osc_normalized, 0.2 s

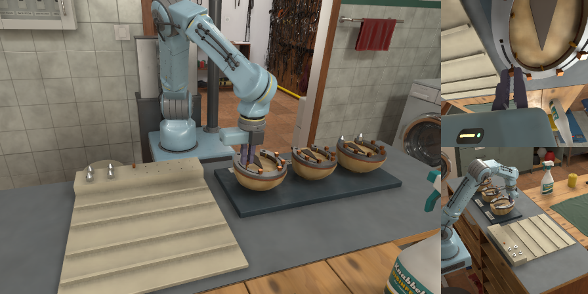R 552 95 130, 0 0 -100, 0 100 0, 8. Base. Camera 1159 -196 486, -85 30 -44, 31 95 3

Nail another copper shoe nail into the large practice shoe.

[-0.002, 0.002, -0.064, 0.000, 0.000, 0.000, 1.00, 0.000, 0.000, 0.000]
